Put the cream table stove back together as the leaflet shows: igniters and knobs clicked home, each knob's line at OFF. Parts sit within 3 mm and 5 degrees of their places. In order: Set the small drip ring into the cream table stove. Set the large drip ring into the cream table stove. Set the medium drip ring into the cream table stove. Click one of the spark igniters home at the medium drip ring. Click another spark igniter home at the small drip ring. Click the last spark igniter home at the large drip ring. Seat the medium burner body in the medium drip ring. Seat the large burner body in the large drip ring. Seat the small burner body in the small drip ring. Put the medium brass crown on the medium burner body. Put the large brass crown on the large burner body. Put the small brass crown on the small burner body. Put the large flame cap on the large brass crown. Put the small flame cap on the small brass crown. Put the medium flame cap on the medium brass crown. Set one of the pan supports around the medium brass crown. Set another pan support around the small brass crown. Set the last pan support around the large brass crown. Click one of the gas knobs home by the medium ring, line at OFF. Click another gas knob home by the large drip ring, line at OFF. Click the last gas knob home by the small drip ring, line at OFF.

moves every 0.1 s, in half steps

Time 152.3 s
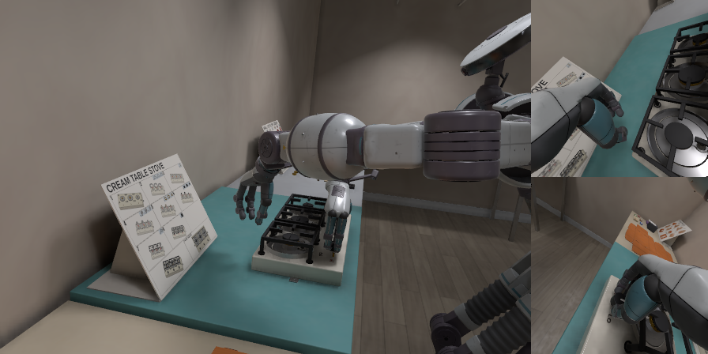C514 R561608521500600500470500405024t521535653i530581655m505579654e592556657 L502595528501600500558500419034t522466652i529415654m506407654e585519417

hold
hold
R499502502500502500500
R499504502498506499500
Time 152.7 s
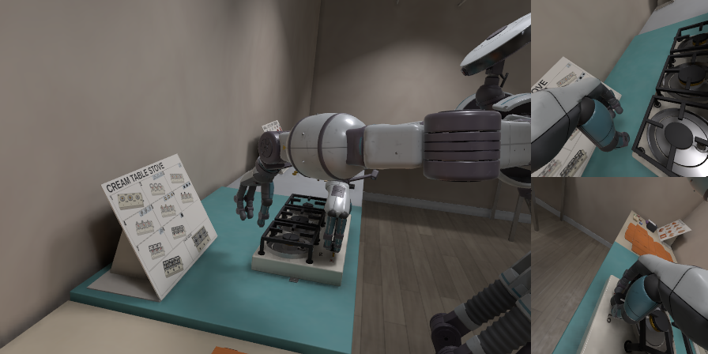C514 R561608521500600500469500405024t521535653i530581655m505579654e593556657 L502595528501600500558500419045t521474653i529409654m506409654e585519417

R499506502498508499500
R500508500
R500510500
R500512500
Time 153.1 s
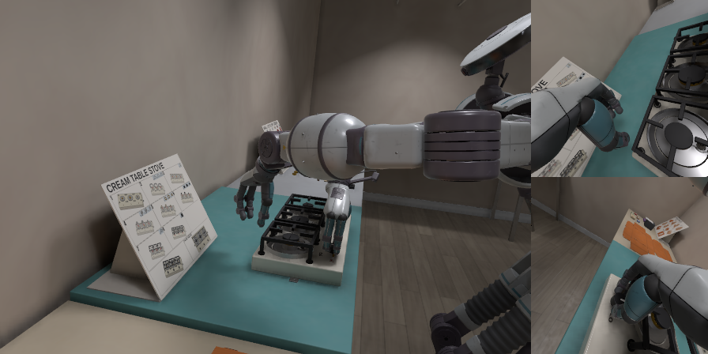C514 R561609521501600499466499406024t521535653i530581655m505579654e593558658 L502595528501600500558500419045t521474653i529409654m506409654e585519417

R500512500
R500512500
R502514501e500500500
R502514501
